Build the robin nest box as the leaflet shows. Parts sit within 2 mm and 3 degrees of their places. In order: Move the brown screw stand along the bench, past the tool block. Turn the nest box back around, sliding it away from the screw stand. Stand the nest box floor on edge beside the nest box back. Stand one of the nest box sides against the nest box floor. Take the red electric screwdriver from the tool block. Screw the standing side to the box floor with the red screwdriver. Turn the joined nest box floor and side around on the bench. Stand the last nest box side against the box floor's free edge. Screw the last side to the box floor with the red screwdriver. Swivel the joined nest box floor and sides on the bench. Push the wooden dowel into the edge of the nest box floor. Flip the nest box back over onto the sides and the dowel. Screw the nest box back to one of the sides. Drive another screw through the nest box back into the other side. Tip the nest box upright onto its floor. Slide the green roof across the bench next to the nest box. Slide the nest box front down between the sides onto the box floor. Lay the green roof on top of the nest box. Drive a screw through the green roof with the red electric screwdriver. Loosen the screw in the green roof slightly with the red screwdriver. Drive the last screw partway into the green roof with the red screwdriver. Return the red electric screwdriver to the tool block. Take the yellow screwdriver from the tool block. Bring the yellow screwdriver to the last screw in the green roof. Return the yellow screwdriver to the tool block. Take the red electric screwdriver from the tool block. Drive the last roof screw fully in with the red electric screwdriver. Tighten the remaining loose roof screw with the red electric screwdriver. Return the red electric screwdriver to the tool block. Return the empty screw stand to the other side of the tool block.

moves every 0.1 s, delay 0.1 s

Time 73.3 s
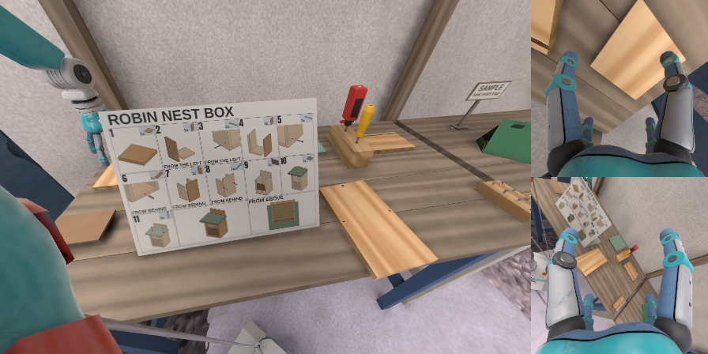C543 R613454246448546572583507556126t500427623i572500623m500572623r428500623e625487167 L383582372500600500511500401126t500573623i573500623m500427623r427500623e387476323 E535542

L499502500e503502502
Le502500501
hold
hold
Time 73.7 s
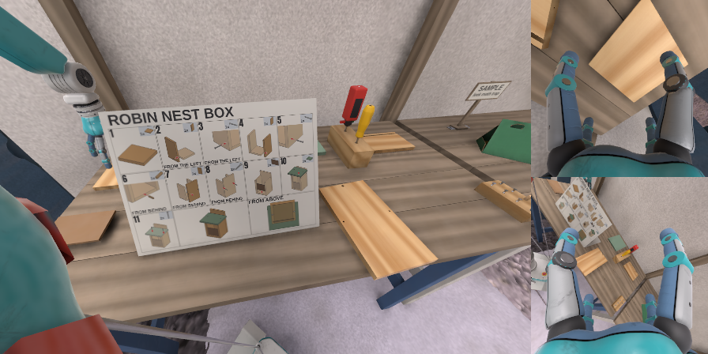C543 R613455246448546572583507556126t500427623i572500623m500572623r428500623e625487167 L382583372500600500514500401126t500573623i573500623m500427623r427500623e388476323 E535542

Lt500506497i505500498m500505500r495500498
Lt500518490m500513503
Lt500519488m500528505
Lt500513491i502500499m500527504
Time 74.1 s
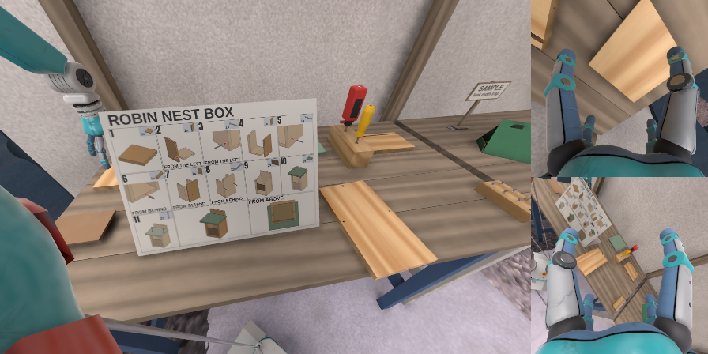C543 R613455246448546572583507556126t500427623i572500623m500572623r428500623e625487167 L382583372500600500514500401126t500587615i577500622m500439626r423500621e388476324 E535542

Lm500528501
Lm500528498
Lm500527495
Lm500526492
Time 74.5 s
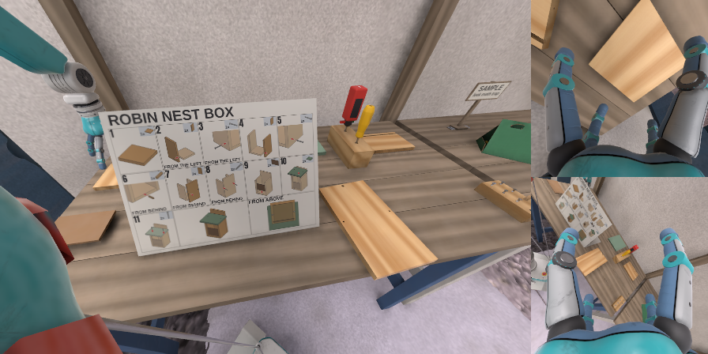C543 R613455246448546572583507556126t500427623i572500623m500572623r428500623e625487167 L382583372500600500514500401105t500592611i578500621m500473626r422500621e388476324 E535542

Lm500525489
Lm500523487
Lm500521485
Lm500519483
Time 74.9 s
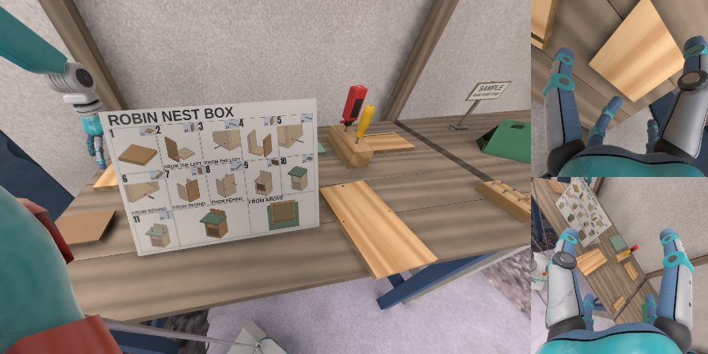C543 R613455246448546572583507556126t500427623i572500623m500572623r428500623e625487167 L382583372500600500514500401077t500592611i578500621m500502612r422500621e388476324 E535542

L500500499m500516481
L500504499m500511484
L500509499m500506487
L500514500501499500500m500503489
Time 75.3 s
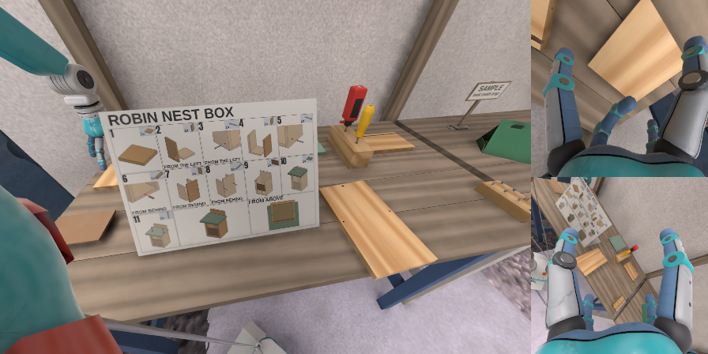C543 R613455246448546572583507556126t500427623i572500623m500572623r428500623e625487167 L382585372500600500514500401062t500592611i578500621m500517592r422500621e389478324 E535542

L500516500m500501490
L500515500m500500491
L500512499m500499493
L500506499
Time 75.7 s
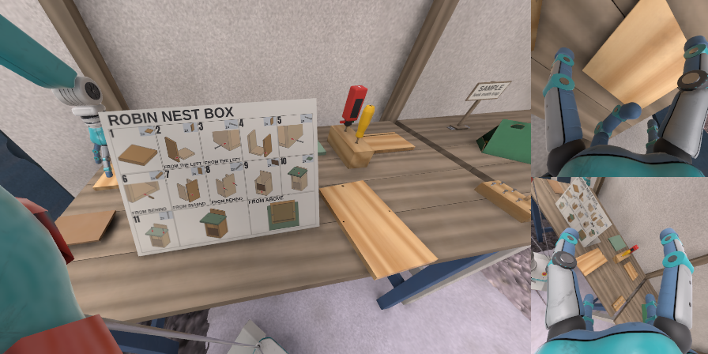C543 R613455246448546572583507556126t500427623i572500623m500572623r428500623e625487167 L383592372500600500515500401061t500592611i578500621m500518581r422500621e391484324 E535542

hold
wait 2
L500499500t500504497
Lt500506495
Lt500505495
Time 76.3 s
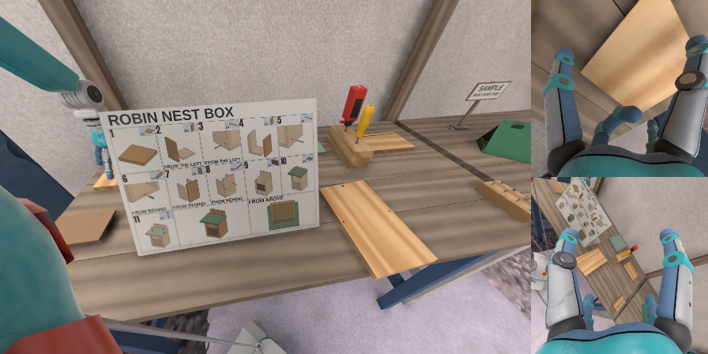C543 R613455246448546572583507556126t500427623i572500623m500572623r428500623e625487167 L383593372500600500515500401065t500596608i578500621m500517579r422500621e391485324 E535542

hold
hold
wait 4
L500501499
L500504500
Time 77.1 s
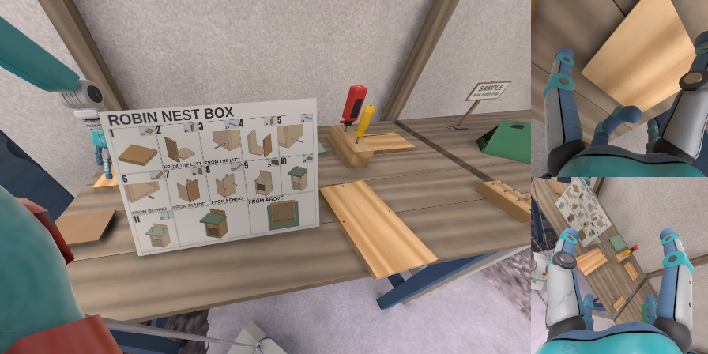C543 R613455246448546572583507556126t500427623i572500623m500572623r428500623e625487167 L383593372500600500515500401067t500598605i578500621m500517579r422500621e391485324 E535542

L500506500500501500500
L500506500
L499505500
L499504500
